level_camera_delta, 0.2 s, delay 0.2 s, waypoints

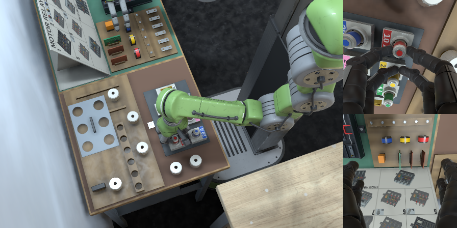R -177 1053 805, 0 100 0, 33 0 -94, 126, tips 18 -74 147, 18 74 147, -18 74 147, -18 -74 147. L 12 1202 412, 0 100 0, -87 -1 -49, 17, tips 19 16 147, 18 -17 147, -18 -9 144, -18 6 144. Base. Camera 1261, 1 93 37, 100 -1 0

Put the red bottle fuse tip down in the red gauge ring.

R499500500500500499500 L500500500500500499499t500501500i500499500m500500500r500500500 B499500500
